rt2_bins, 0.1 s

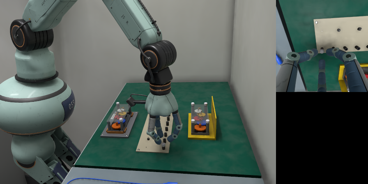R 446 -314 48, 0 0 -100, 67 74 0, 25, tips 0 -20 146, 18 10 147, -18 10 147. Base. Camera 426 -980 475, -6 92 -38, 100 3 -8

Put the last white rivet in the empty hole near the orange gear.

0 128 128 126 128 128 128 211 128 128 128 128 128 128 128 128 128 128 128 128
